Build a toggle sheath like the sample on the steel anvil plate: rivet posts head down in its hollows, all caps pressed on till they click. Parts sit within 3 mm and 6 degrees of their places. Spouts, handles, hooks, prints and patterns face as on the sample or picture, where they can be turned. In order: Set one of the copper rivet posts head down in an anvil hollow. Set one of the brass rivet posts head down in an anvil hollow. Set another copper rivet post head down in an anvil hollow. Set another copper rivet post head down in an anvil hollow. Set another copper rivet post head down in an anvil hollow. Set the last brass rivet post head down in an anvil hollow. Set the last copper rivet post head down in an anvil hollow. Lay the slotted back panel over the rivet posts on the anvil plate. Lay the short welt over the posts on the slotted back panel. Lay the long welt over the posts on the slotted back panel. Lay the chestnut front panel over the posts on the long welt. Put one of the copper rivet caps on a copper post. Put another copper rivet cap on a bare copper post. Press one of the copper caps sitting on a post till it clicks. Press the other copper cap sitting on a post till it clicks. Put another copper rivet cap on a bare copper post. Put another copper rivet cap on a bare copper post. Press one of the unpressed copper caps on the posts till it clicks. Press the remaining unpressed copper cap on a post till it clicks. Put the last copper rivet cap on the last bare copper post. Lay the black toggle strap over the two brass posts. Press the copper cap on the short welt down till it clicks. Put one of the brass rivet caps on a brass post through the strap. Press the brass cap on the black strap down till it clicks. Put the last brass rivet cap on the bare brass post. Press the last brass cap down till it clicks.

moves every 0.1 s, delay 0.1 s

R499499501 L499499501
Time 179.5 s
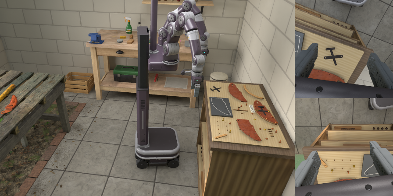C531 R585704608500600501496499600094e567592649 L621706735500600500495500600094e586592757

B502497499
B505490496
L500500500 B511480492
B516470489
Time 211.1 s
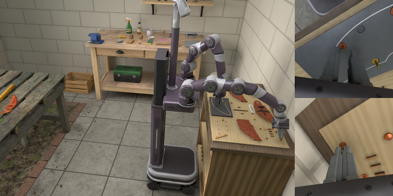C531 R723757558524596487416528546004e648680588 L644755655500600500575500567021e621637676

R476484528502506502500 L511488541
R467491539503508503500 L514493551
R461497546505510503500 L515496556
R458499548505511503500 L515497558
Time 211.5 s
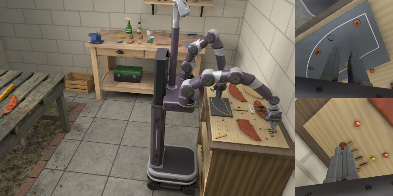C531 R712752571521597488420524555004e642664594 L649751673500600499575501567021e621632688

R457500548505511504500 L515497558
R457500548505511504500 L515497558
R458500548505511504500 L515496555
R458500548504511504500 L513497550
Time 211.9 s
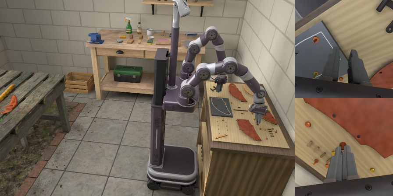C531 R697752589516598491429518568004e634651604 L655750694500600499575501567021e624631701

R457500549504511504500 L510498541
R458500548505511504500 L507498527
R458500548505511504500 L504498515
R457500548504511504500 L501499506
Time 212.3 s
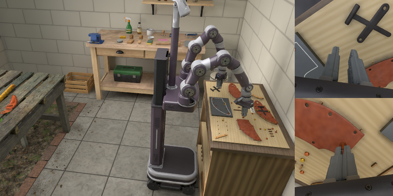C531 R677752611510599494441511580004e625644614 L659749712500600499575501567021e626631710

R457500548504511504500
R457500548504511505500
R460501545504510505500
R465504540503509504500
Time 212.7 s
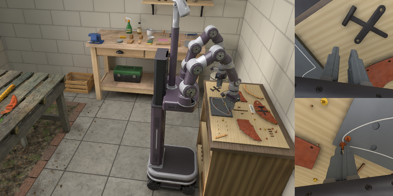C531 R661752629505600497453505588004e617639623 L660749713500600500575500567021e626631710

R473508530503507503500
R483513519502505502500
R491514509
R497510503
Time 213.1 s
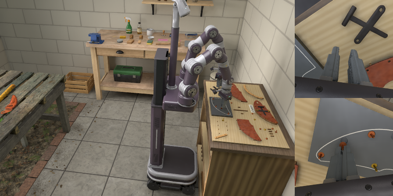C531 R650755642500600499463501593004e614639629 L660749713500600500575500567021e626631710

R499506501
R499502500
hold
hold
hold
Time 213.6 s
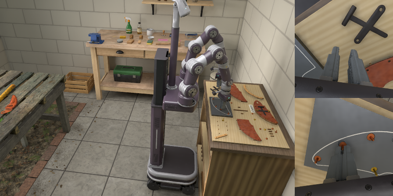C531 R649758642500600499463501593004e616641630 L660749713500600500575500567021e626631710

hold
R499500498 L499499498
hold
hold
hold
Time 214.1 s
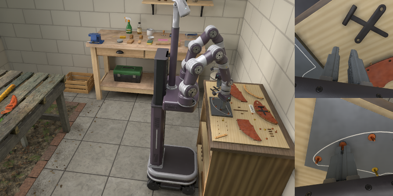C531 R649759642500600499463501593004e616641630 L660749713500600500575500567021e626631710

R500500499
R500502499
R500504499
R499505500
R499504500
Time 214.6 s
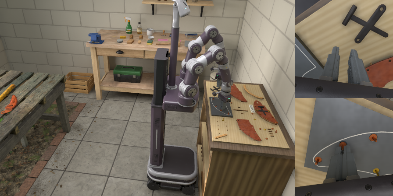C531 R650760642500600499463501593004e617642630 L660749713500600500575500567021e626631710

R499503500
hold
hold
hold
R499501499500500500516
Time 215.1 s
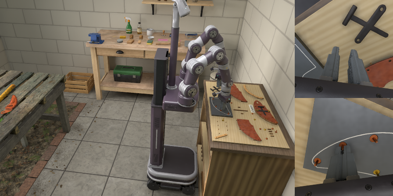C531 R650761642500600499463501593004e618642630 L660749713500600500575500567021e626631710

hold
hold
hold
R499497500
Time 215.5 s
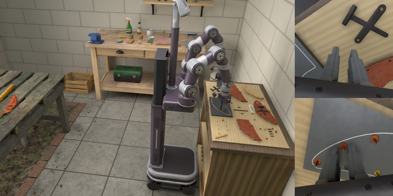C531 R650761642500600499463501593020e618643630 L660749713500600500575500567021e626631710

R499493500
R499488497
R498484490500499500500
R496485478501496500500
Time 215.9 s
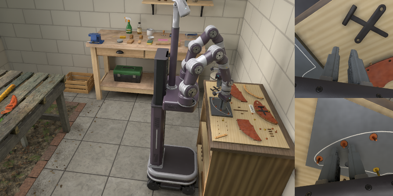C531 R650758641500600499463501593020e616641630 L660749713500600500575500567021e626631710

R495490463500493500500
R494497452500492500500
R494502448500492500500
R494503456499493500500
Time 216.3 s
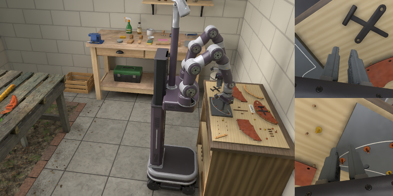C531 R648755628500600501455499589020e613637621 L660749713500600500575500567021e626631710

R495502469499495500500
R497501483499497500500
R499500493
hold
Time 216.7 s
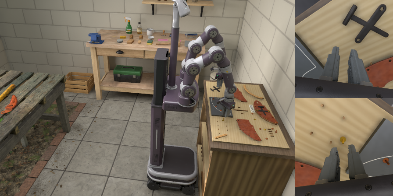C531 R647756614500600501449499586020e613637614 L660749712500600500575500567021e626631710

hold
hold
R499503500
R499506500
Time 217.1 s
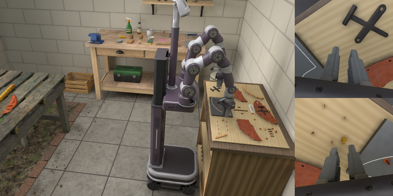C531 R647756614500600500448500586020e613637614 L660749712500600500575500567021e626631710

R499510501499499500500
R498513501
R498513501
R499510500
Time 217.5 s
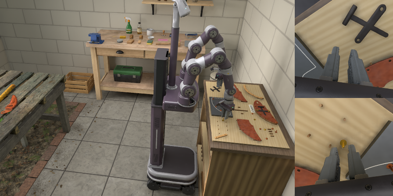C531 R647760614500600499448500585020e616640615 L660749712500600500575500567021e626631710

R499506500
R499503500
hold
hold
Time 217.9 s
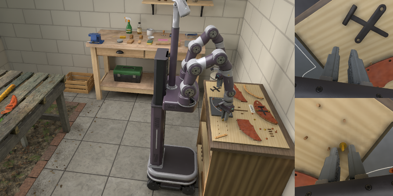C531 R647763614500600499448500585020e618642615 L660749712500600500575500567021e626631710

hold
R499499499500500500480
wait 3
R499498500
R499494500
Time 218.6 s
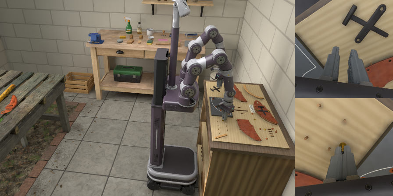C531 R647763614500600499448500585003e618642614 L660749712500600500575500567021e626631710

R499487501
R498480502
R497478508
R497479518
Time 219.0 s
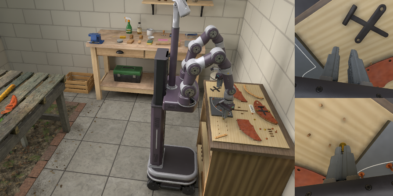C531 R647758614500600499448500585003e615639615 L660749712500600500575500567021e626631710

R496485532
R495492546
R494497555
R493499559
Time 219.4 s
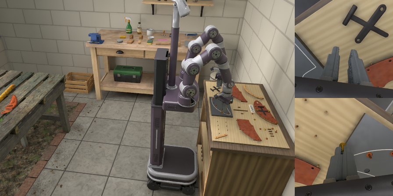C531 R645752627500600498448501585003e610635621 L660749712500600500575500567021e626631710

R493500560502500500500
R493500560
R493502555
R494505548
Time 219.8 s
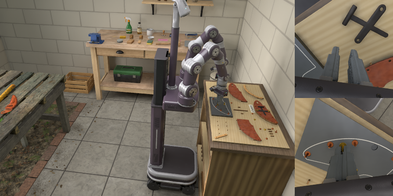C531 R643752648500600498448502585003e609637633 L660749713500600500575500567021e626631710

R495509535
R497513521
R498513510
R499510503
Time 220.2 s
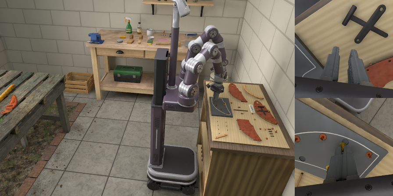C531 R641756667500600499448501585003e610641642 L660749713500600500575500567021e626631710

R499506500
hold
hold
hold
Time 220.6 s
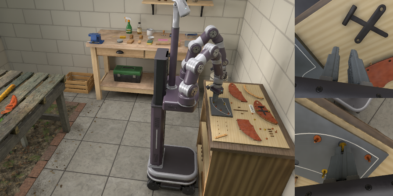C531 R641759668500600499448500585003e612643644 L660749713500600500575500567021e626631710

R499500499
R500501499
R500503498
R500504498
R499504499
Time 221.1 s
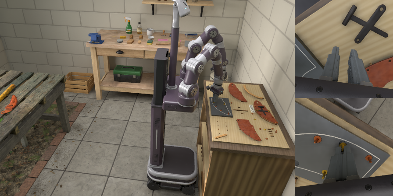C531 R642760667500600499448500585003e612643644 L660749713500600500575500567021e626631710

R499504499
hold
R499501499
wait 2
R499501500500500500517 L505501502500504500540
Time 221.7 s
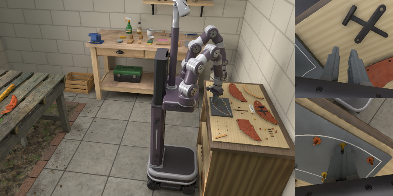C531 R642761667500600499448500585003e613644645 L660749713500600500575500567021e626631710

L514502506500509500540
L528504512501518500540
R500498499 L540506517501526500540
R500495499 L549507521500532500532
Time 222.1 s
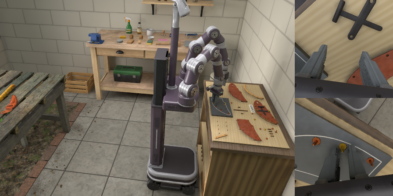C531 R641762667500600499448500585020e613645645 L666750715500600500583500555062e630634711

R500491499 L553508523500535499500
R502486496 L551508522500535499500
R507482490499499499500 L545507519501531499500
R517484480498499498500 L533504514501522499500
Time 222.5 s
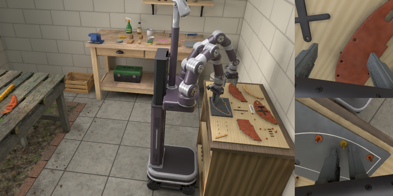C531 R642759667500600499448500585020e612642643 L685754724499600500599501516094e644644717

R527489471497499498500 L520502508500513498500
R536495462496498497500 L509500503500507498500
R541499457496497496500
R543501454495497496500
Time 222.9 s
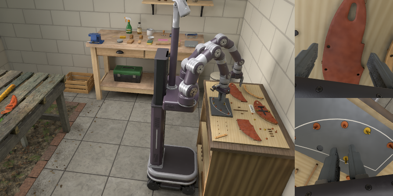C531 R651754658502600497446504584020e615641637 L697756729500600500599500487094e649649719

R544501454495498496500
R544501455495498496500
R543501455495498495500
R543501455495497495500 L499499500
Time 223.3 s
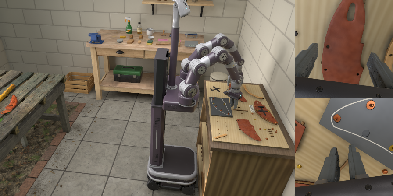C531 R670754639507599492443511582020e624644629 L698756730500600500599500486094e649649719

R543501454495497496500
R544500454494498496500
R544500455494498495500
R544500455495497495500 L499499499
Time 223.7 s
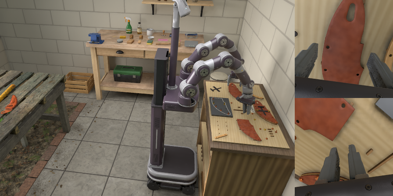C531 R690755618513598485441520578020e633650621 L698756730500600500599500486094e649649719

R543500455495497496500
R543501455495498496500
R543501455494498496500
R540501458495498496500
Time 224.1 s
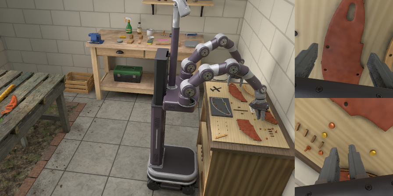C531 R707755602517596480439526575020e642660613 L698756730500600500599500486094e649649719

R535500463496498496500
R526500473496498497500
R516499484
R507499493
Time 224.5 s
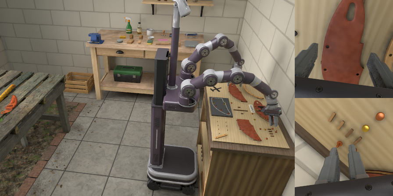C531 R724756585522594474438534571020e649672607 L698756729500600500599500486094e649649719

R502499498499500498500
hold
hold
R500501501 L499502500
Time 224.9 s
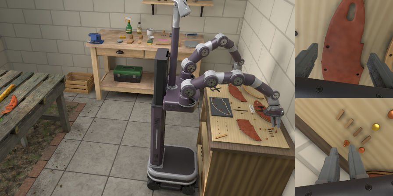C531 R726756583523593473438536570020e650673606 L698756729500600500599500486094e649649719

R502504502 L499506500
R505508502 L499511501
R506512501 L499514502
R504514499 L499513502
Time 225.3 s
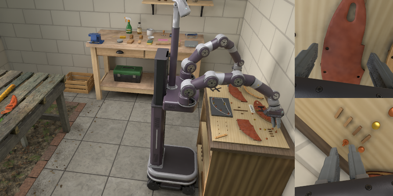C531 R728758583524593473438536570020e651676606 L698758730500600500599500486094e650651720

R502511497 L498510501
R501507497 L498505500
L499502500
R499501499
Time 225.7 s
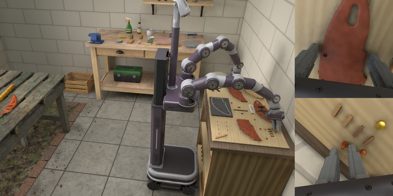C531 R729763583523593473438536570020e652682606 L698763730500600500599500486094e652654720

hold
hold
hold
R498499500501500500480 L499499499500500501460
L499499499500500501460
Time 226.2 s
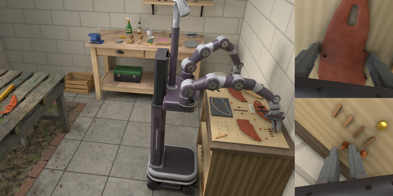C531 R730764582524593473438536570020e652682606 L698763730500600500599500486094e652654720

L499499500500500500460
L499499500500500499490
R499498500 L499499500501500500490
R499495500 L499499499501500500490
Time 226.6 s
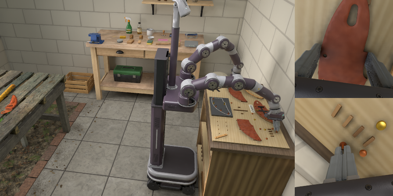C531 R729763583524594474438535570004e652682606 L698763730500600500599500486085e652654720

R499488500 L499499499500500500500
R497480500
R492477505501501500500
R486478513502502501500
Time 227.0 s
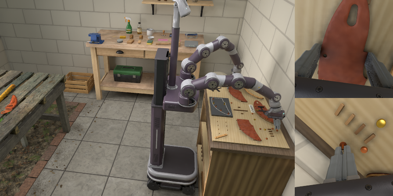C531 R730760583524594474438535570004e651679606 L698763730500600501599500486085e652654720

R476484522503503502500
R466491531505505502500
R459496537506506503500
R456499541507506504500
